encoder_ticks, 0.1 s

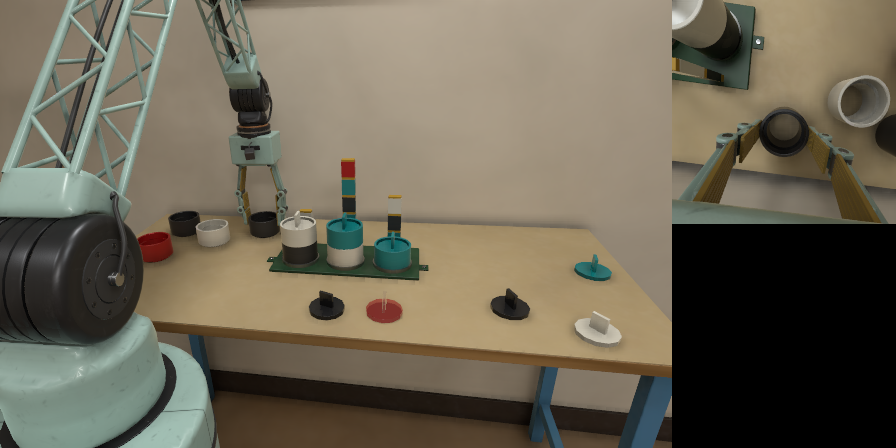R joints 10 39 108 0 33 3, 753 -131 833, -1 0 -100, 23 97 0, 88. Torso joints 33. Base. Camera -392 -301 1289, 92 -3 -39, -5 -100 -3
2164,2489,3278,2043,2429,2085,88,33,0,0,2048

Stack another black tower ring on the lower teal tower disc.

2165,2475,3277,2043,2442,2083,78,33,0,0,2048
